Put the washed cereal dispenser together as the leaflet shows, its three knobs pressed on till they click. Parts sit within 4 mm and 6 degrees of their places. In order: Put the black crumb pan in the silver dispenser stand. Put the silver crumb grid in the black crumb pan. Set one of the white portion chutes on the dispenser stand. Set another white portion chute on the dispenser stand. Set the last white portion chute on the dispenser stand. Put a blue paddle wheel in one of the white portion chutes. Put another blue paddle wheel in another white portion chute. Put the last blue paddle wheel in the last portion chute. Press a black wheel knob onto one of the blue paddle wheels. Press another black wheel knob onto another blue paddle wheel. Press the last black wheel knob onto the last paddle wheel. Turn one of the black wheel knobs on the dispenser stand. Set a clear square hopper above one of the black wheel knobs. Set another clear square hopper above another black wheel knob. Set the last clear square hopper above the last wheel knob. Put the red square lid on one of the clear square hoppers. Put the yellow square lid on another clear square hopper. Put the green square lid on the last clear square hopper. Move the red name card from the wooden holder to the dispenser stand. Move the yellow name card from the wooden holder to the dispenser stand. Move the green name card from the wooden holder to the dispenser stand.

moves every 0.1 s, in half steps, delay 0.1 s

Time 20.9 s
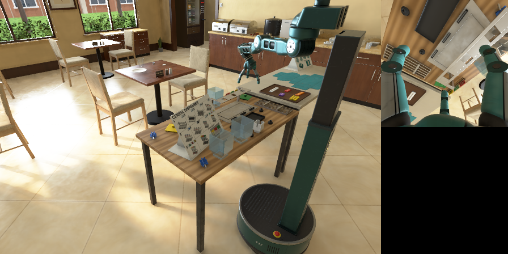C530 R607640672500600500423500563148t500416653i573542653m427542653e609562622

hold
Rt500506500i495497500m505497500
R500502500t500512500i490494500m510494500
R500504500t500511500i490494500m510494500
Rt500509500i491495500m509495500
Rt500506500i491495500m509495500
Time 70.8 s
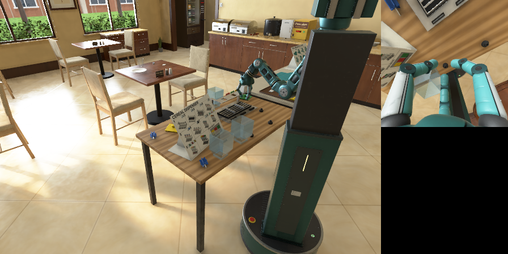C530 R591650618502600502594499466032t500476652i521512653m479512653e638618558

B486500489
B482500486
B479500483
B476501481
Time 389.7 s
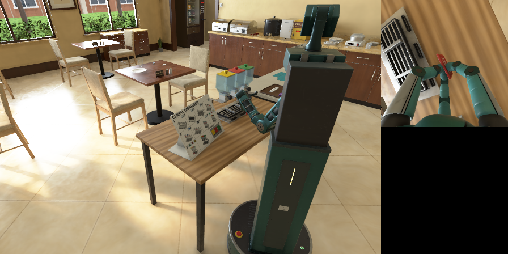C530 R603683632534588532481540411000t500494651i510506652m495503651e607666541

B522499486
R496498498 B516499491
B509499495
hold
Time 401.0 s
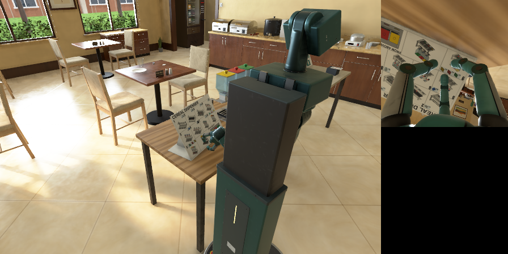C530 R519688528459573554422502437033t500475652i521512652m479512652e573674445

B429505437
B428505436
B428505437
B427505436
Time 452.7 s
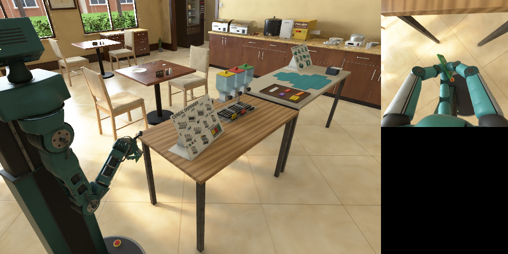C530 R417688501513588545531540414000t500494651i510506652m494503652e385676410

B517500513
B521500515
B524500517
B527500519
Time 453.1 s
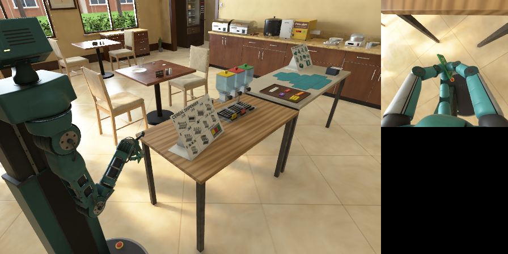C530 R420688499511588546535540415000t500494651i510506652m494503652e392676407

B530501522
R500500500 B533501525
B536501526
B540501529
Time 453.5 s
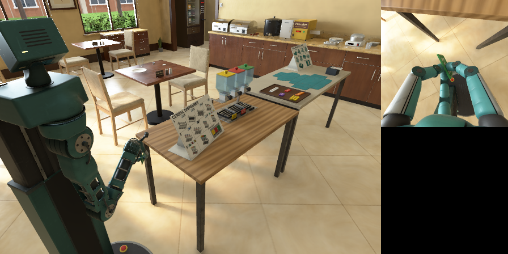C530 R426688496508588546541540418000t500494651i510506652m494503652e404676403

B543501532
B545501534
B548502536
B550502539
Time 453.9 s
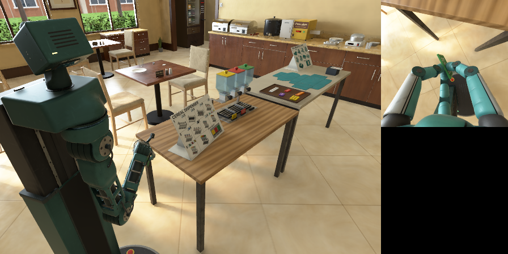C530 R434688493503588547549540422000t500494651i510506652m494503652e421676398

B553502539
B555502541
B558502543
B560503545
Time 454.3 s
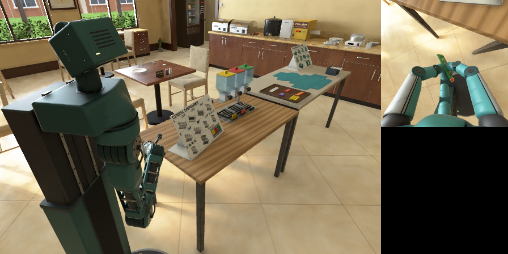C530 R445688490497588547558540429000t500494651i510506652m494503652e443676394

B562503547
B563503547
B565503548
B567503550
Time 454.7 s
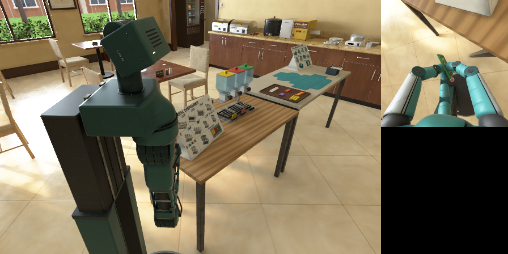C530 R458688488490588546568540438000t500494651i510506652m494503652e470676393

B569503551
B570504552
B571504554
R498500501 B572504553
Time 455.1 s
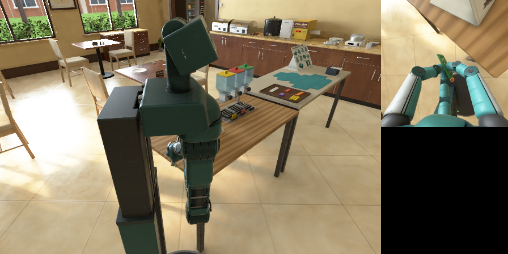C530 R472688489483588544577540450000t500494651i510506652m494503652e499676397

B573504554
B574504555
B574504555
B575504555
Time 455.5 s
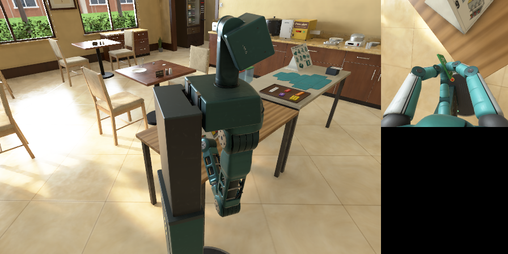C530 R487688491476588540584540464000t500494651i510506652m494503652e529676405

B575504555
B575505556
B575505556
B574505554
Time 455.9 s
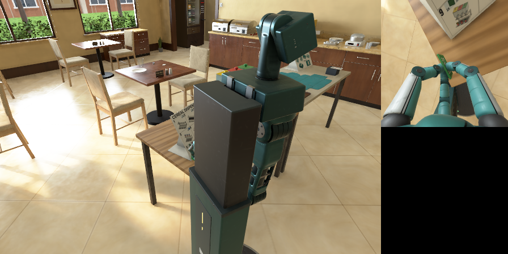C530 R501688497469588535589540480000t500494651i510506652m494503652e558676420

B574504553
B574504553
B573504553
B572504553
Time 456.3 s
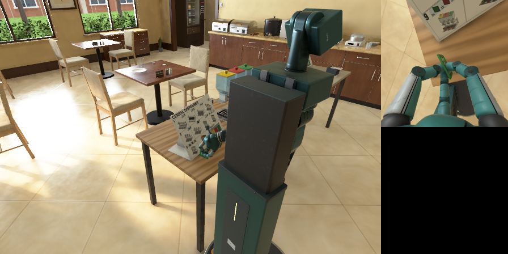C530 R515688505463588529592540495000t500494651i510506652m494503652e584676439

B571504551
B570504550
B569504549
B567503547
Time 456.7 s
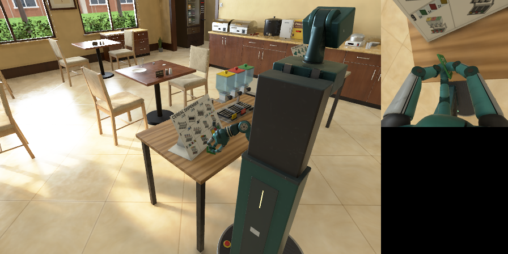C530 R526688514459588523591540511000t500494651i510506652m494503652e605676461

B566503545
B564503545
B562503544
B560502542
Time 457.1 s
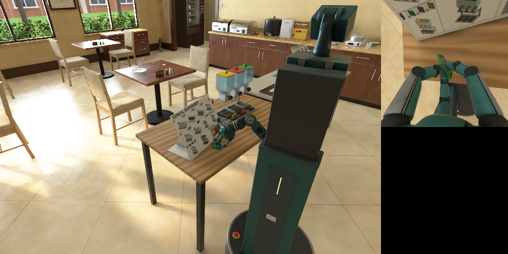C530 R534688525456588516588540525000t500494651i510506652m494503652e622676485

B558502540
B556502540
R500500500 B553502539
B551502536
